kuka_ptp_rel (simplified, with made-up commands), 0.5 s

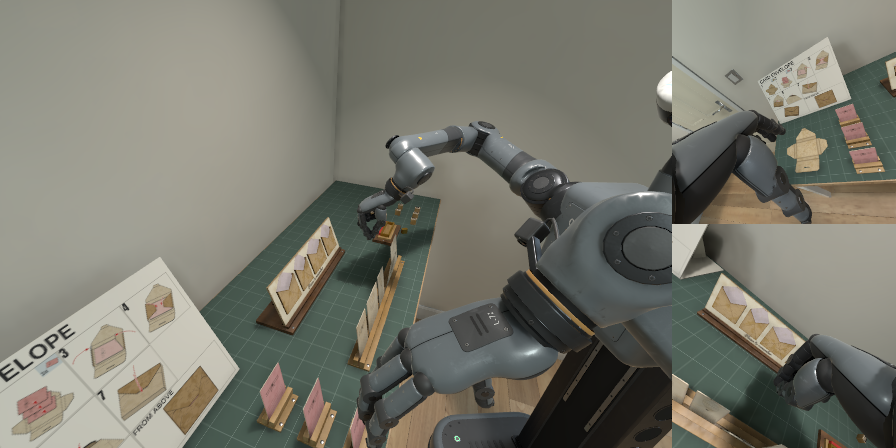R joints 42 99 -34 119 -106 75 -116, 490 -301 180, -8 3 -100, 91 -41 -8, 0, tips 16 45 121, 24 51 124, 6 49 123, -14 43 57. L joints 46 73 -11 123 71 -98 47, 543 269 336, 0 0 -100, -100 0 0, 96, tips 17 13 122, 29 -106 123, 6 -107 125, -18 -107 121. Torso joints 594. Base. Camera 661 456 644, -8 -87 -49, -100 7 4

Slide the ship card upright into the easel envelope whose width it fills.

R: PTP_REL {A1 -5.64, A2 10.41, A3 -0.07, A4 15.14, A5 -7.61, A6 -8.50, A7 14.70}
R: GRIP(18.2)
R: SET_thumb({thumb_x -4.3, thumb_y -36.8, thumb_z 11.8})
R: SET_index({index_x 2.1, index_y 26.2, index_z 7.7})
R: SET_middle({middle_x 0.0, middle_y 23.4, middle_z 7.9})
R: SET_ring({ring_x 0.0, ring_y -1.7, ring_z 8.5})
L: PTP_REL {A1 -0.12, A2 0.06, A3 0.16, A4 0.07, A5 0.06, A6 0.01, A7 0.00}
